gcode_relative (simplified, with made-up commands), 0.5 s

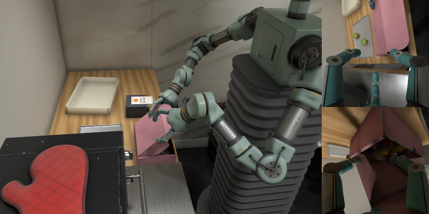R 516 -112 110, 62 52 -59, -30 85 43, 78, tips 0 -47 147, 41 23 147, -41 24 146. L 519 107 212, 46 -48 -75, -88 -31 -35, 77, tips 0 47 147, 41 -23 146, -40 -23 147. Base. Camera 666 939 870, -14 -82 -55, -99 15 3

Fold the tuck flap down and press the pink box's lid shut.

T1 G91 G1 X0.0 Y0.0 Z0.0 A0.0 B0.0 C0.0 S76.9
T2 G91 G1 X-12.1 Y-79.4 Z-6.0 A3.9 B1.9 C-2.5 S77.7
